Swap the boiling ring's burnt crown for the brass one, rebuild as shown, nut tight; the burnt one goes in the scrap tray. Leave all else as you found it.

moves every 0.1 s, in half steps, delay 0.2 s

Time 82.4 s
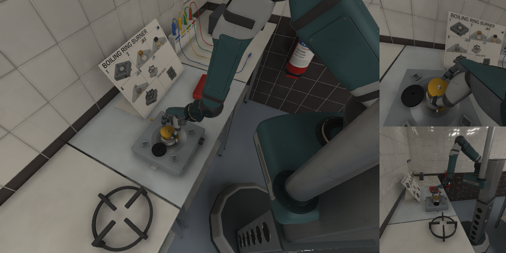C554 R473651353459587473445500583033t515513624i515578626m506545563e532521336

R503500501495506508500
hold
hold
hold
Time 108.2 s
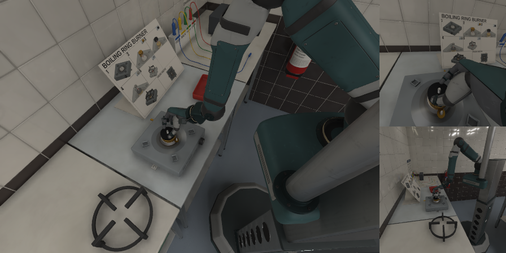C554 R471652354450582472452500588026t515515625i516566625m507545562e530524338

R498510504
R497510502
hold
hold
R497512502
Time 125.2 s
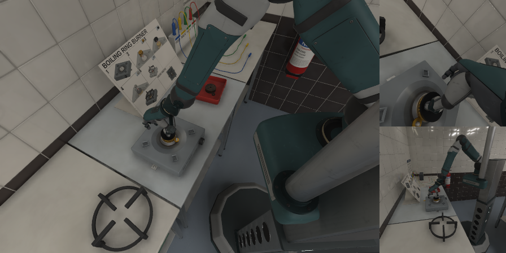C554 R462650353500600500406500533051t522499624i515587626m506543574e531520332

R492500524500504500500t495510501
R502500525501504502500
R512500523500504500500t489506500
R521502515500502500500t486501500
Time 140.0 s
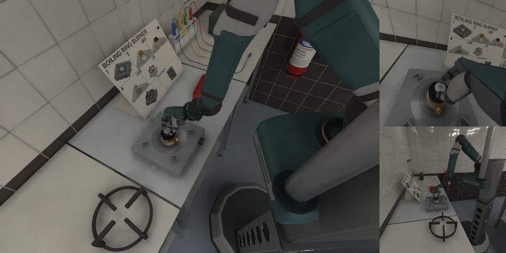C554 R472650352462589473442500582009t508530623i517565626m506545563e533520335

R506502506
Rt517529488i504466484
hold
R500500500500500500500
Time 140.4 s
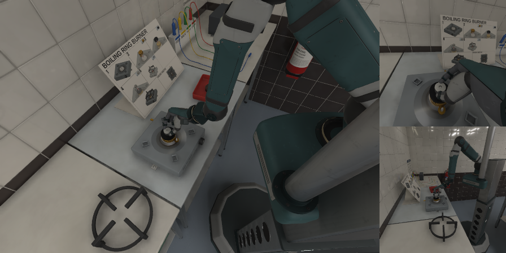C554 R473650352450582472451500587009t509531623i518565626m506545563e531522336

Rt518529488
hold
hold
Rt514526491i504470488
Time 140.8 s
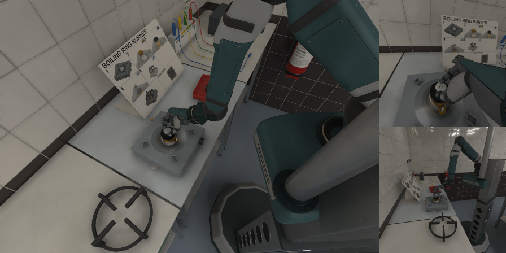C554 R472650352451582472450500587010t510530623i516566626m506545563e531522336

R503500505t507511498i501487497
R507500507498504501500t500499500i500501500
Rt500497500i499503500
R504502507t501495500i500504500
Rt503485501i500512499m500499504
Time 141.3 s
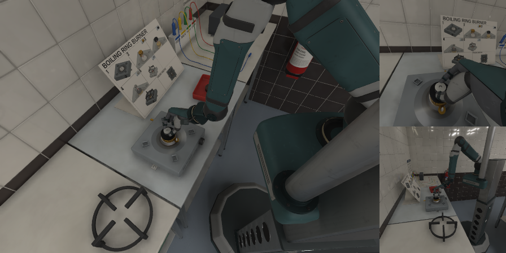C554 R473650352450582472451500587012t509529623i516568627m506545563e531522336

Rt504479501i500520498m500499507
Rt504485501i499514499m500498508
Ri499506499m500500506
Ri499499500m500500504
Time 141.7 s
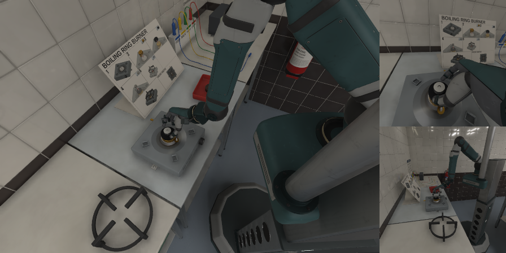C554 R473650352450582472451500587035t513513624i516583626m506543568e531522337

Rm500501503
Rt501500500
hold
hold
R500498500
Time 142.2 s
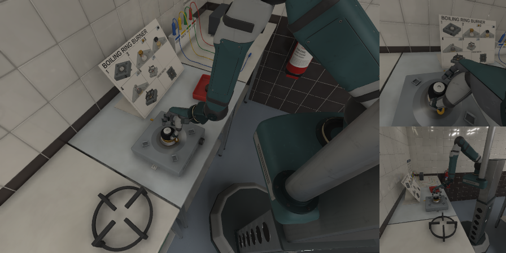C554 R473650353450582472452500587040t515509624i515585625m506544574e531522337

R502486499
R502472499
R500454500
R500444500
R500450500
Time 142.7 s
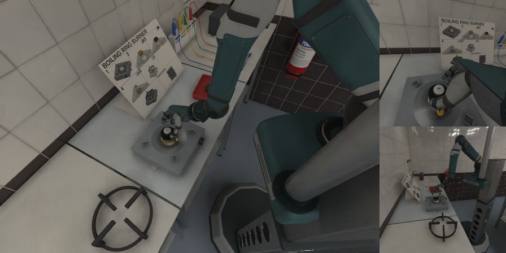C554 R473646352450582472452500587040t515509624i515585625m506544574e533520336

R502462499
R500478500
hold
hold
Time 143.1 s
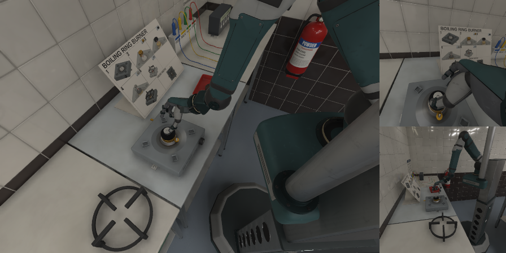C554 R473636352450582472452500587040t515509624i515585625m506544574e540512333

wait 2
Rt502501500i500502500
Rt524514500i501511499m499500512
Rt548537490i505535491m498520541
Rt553560472i507549479m497570549
Rt530573457i509543476m499603520
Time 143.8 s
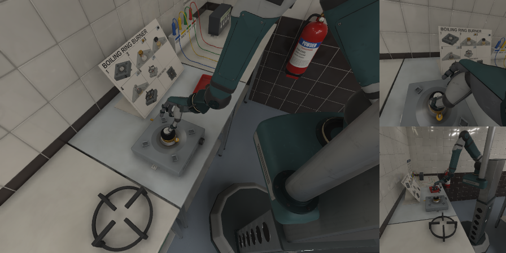C554 R473636352450582472452500587039t520511625i515587625m506543576e541511333

Rt494566457i508526480m500587493
Rt482541471
Rt485516490i502503497
Rt495503499i500488509m500496502
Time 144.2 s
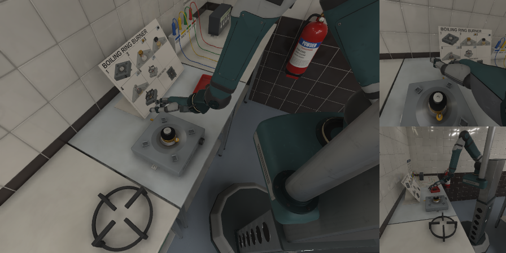C554 R473636352450582472452500587036t574586585i524638603m504636617e541511333

Rt502497503i498463515m500473512
Rt504495504i497447507m500451509
Rt505494504i498454497m501446499
Rt505496502i499475493m500465494
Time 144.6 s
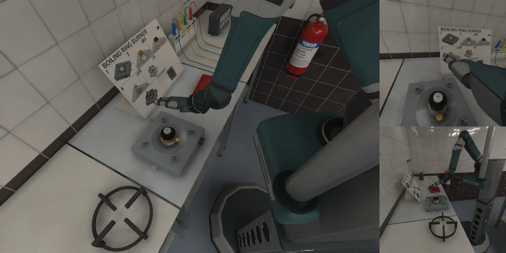C554 R473636352450582472452500587016t558602575i526628609m504639613e541511333

Ri500491495
Rt502499500i500497498m500495497
Rt501499501
R498500497501498502500t500499501
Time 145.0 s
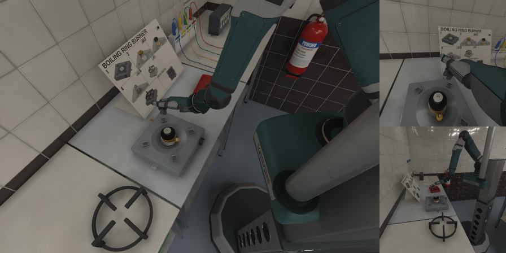C554 R473636352450582472452500587000t564597579i523582606m505587613e541511333

R492500484504494502500
R487502468507488503500
R478504452510482505500
R471506440513478508500
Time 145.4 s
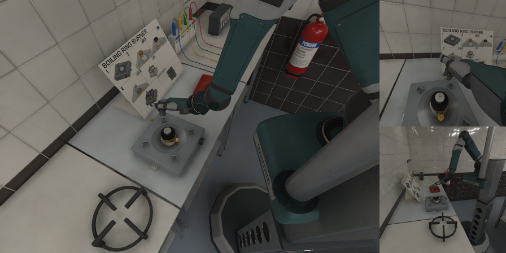C554 R472636350450582472449498586000t564596580i523581605m505584611e540511332

R466508429515474509500
R462508420516470511500
R462508415518470512500
R462510415516472514500
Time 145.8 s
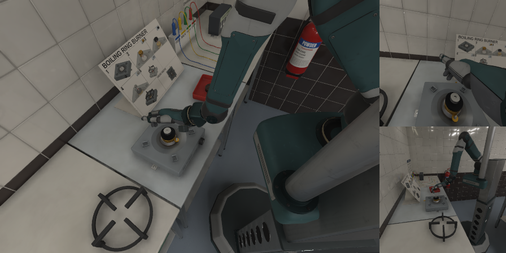C554 R466638337450582472435486575000t564596580i523581605m505584611e535514328

R462512415516472514500
R462514415516474514500
R463518417513476513500
R464522419509478511500
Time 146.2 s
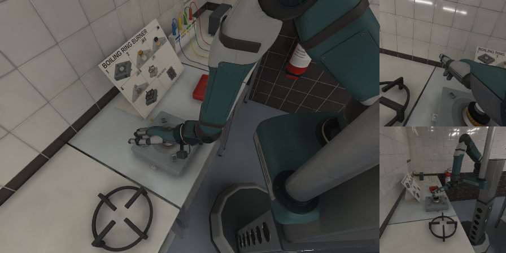C554 R458640320448581472423471557000t564596580i523581605m505584611e528520320

R463528421508480509500
R464534423507480507500
R466538425503482505500
R470538431502486503500
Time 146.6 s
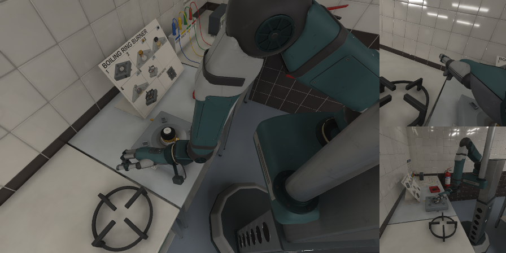C554 R450645304447579469418462542000t564596580i523581605m505584611e521528312

R475536443499488503500
R480532454498492501500
R485524467500494500500
R491514479500496500500
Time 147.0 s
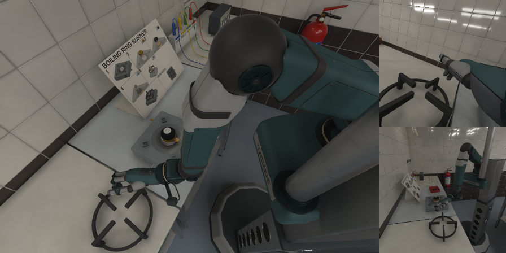C554 R444653290449579465415459533000t564596580i523581605m505584611e516538304

hold
hold
hold
R500500500
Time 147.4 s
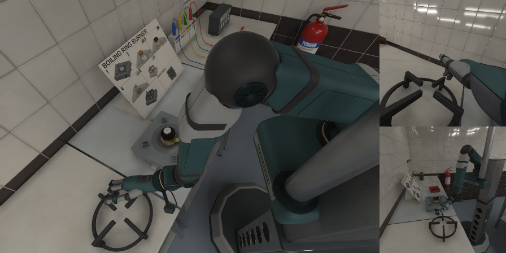C554 R442656286450579464414459531000t564596580i523581605m505584611e514542302

hold
R498500501
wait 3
R499518503
R496540505
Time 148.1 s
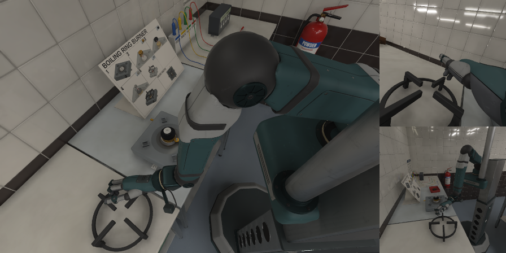C554 R442656286450579464414459531000t564596580i523581605m505584611e514542302

R496556505
R498560504500500500500
R501556502
R503548501
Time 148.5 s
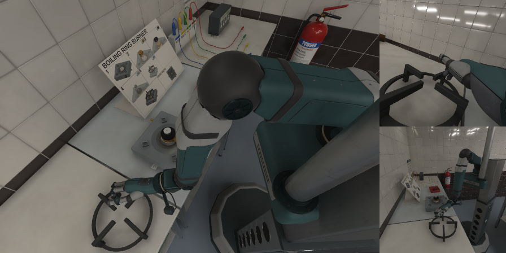C554 R441665287450579465414460532000t564596580i523581605m505584611e512549302

R504536500
R504522500
R502510499
R502504499
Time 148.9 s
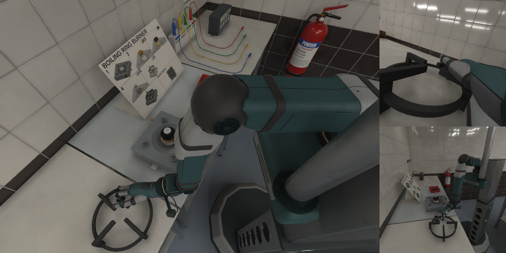C554 R442674287450579465414459532000t564596580i523581605m505584611e509558301

hold
hold
Ri499487493m500485492
hold
Ri499487493m500486492
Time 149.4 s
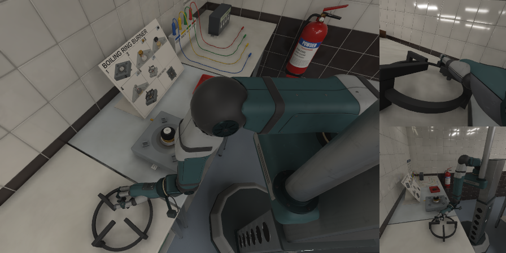C554 R442675287450579464414460531000t564596580i523581605m505584611e509559301

Ri500489491m500489490
Ri500491491m500490490
Ri500492490m500491489
Ri500494490m500492489
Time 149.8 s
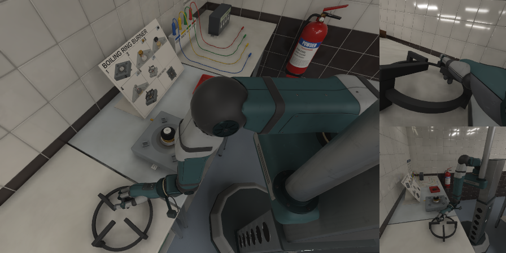C554 R442675287450579464414460531000t564596580i523563594m505565599e509559301

Ri500494490m500493489
Ri500500501m500493488
Rm500494488
Rm500494487
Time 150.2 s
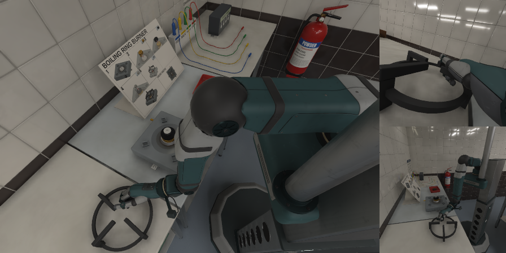C554 R442675287450579464414460531000t564596580i522555583m505555585e509559301

Ri500499499m500500499
Rt498501500i500498497m500500499
Rt497502499i500497496m500500497
Rt495502499i500497495m500499496
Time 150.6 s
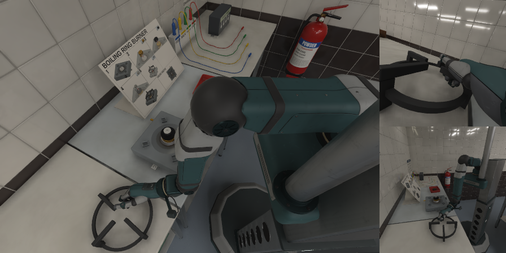C554 R442675287450579465414460531000t564596580i523557587m505550575e509559301

Rt496502499i500497493m500500495
Rt495502499i500497493m500500495
Rt496502499i500497494m500500494
Rt496502499i500497494m500500494
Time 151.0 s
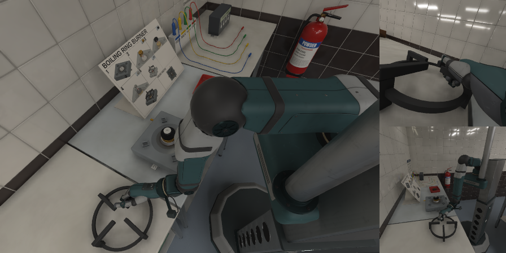C554 R442675287450579465414460531000t560598579i522553582m505550571e509559301

Ri500498494m500500494
Rt498501500i500498494m500501494
Ri500498494m500501494
Rt499500500i500498494m500501494
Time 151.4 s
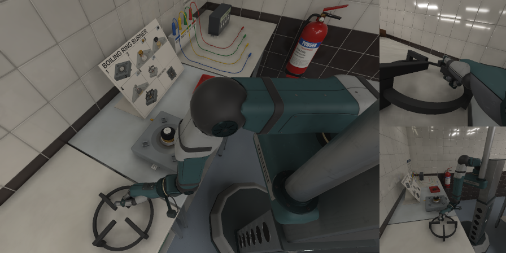C554 R442675287450579465414460531000t556600578i522550578m505548567e509560301

Ri500498494m500501494
Ri500499493m500501494
Ri500499493
Ri500499493m500501494
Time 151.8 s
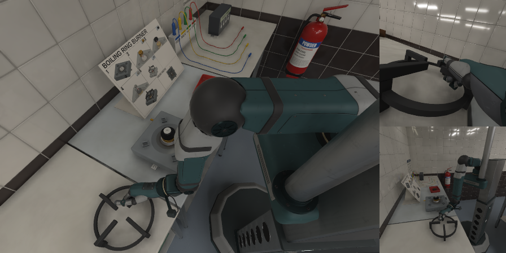C554 R442675288450579465414460531000t554600578i522548575m505547565e509560302

hold
Ri501499493m501502494
R502488496m501502494
R502478496i501499493
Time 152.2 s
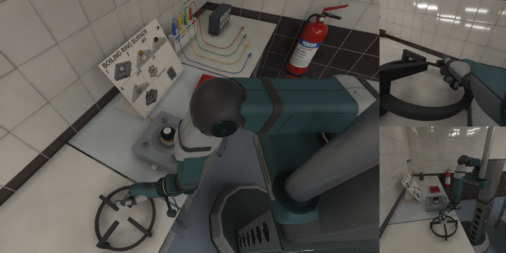C554 R442675288450579465414459531000t554600578i522546574m504545564e509560302

R502460496497500502500m500502493
R504440495i500500493
R504418495500500504500
R505394497502498506500i500500493m500503493
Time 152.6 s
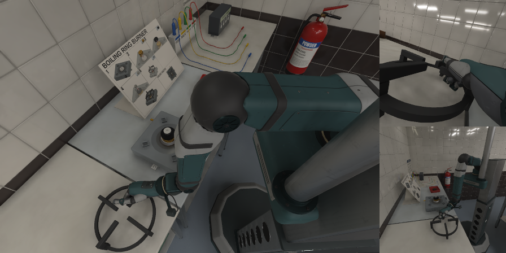C554 R442671288449579465414459531000t554600578i522544573m505544563e509557302

R510388508503500508500i500500492
R517398530503504508500
R527424556503510505500m501503493
R534456583499516503500i501500492
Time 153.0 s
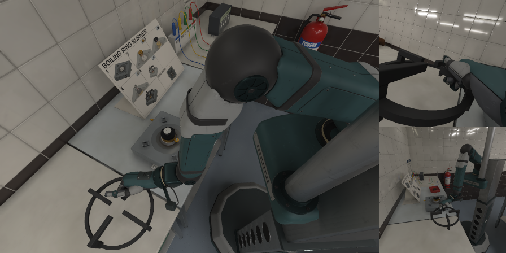C554 R443650290446578467416454530000t555600578i522542572m504543562e515540303

R542482594498520501500t502499500
R545494599498522501500t505498501
R548498600497522499500t508497501i500501492m500503493
R552498599497522499500t508497502
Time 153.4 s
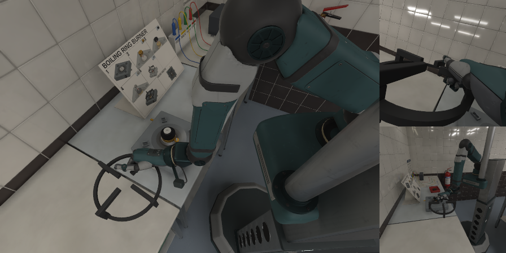C554 R450643308441577475421452538000t555599578i522541571m505543562e519531311

R555496600498524501500
R559498598498524501500i501501492
R560498597497524499500
R562498596497526499500
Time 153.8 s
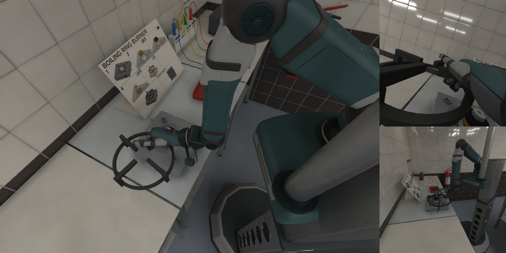C554 R460643329438577485428452550000t565596580i521541570m504542561e521530322

R559496591498524501500t499500500m501504493
R556498583498522501500
R549498568497520499500
R537498550497514499500i500501492
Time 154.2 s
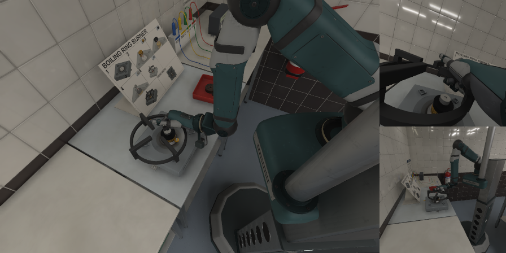C554 R471643348436577496438452562000t565596580i522540570m505542561e524530334

R524496530498510501500
hold
R504496502
Ri501501492
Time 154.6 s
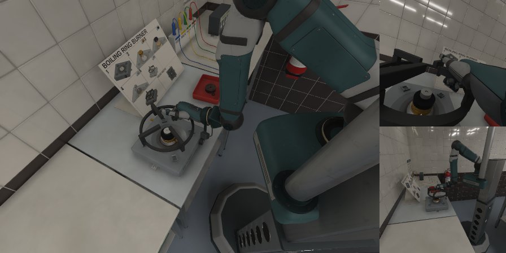C554 R478644358436577501444452567000t564596580i522540570m505542561e527530341

hold
R502494496496500500500
B499500499
Ri501502491 B492500491
B480500477
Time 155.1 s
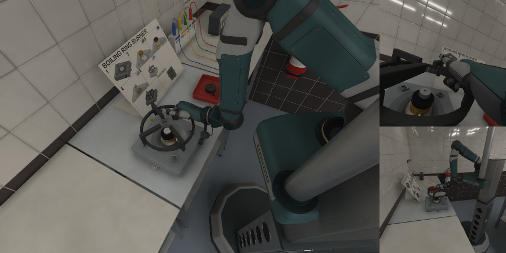C554 R478644358436577501444452568000t564596580i522539569m505542561e527530342

R501494494 B465501461
R503492493 B453502448
R504492495497500502500 B444503438
R502494496 B440504433
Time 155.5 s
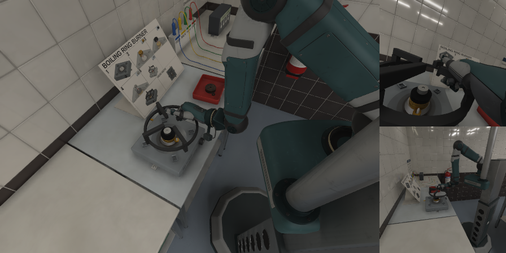C554 R483644357437577506449453572000t564596580i522539569m505542561e531530338

B439504432
B443503438
B450503447
B461502457
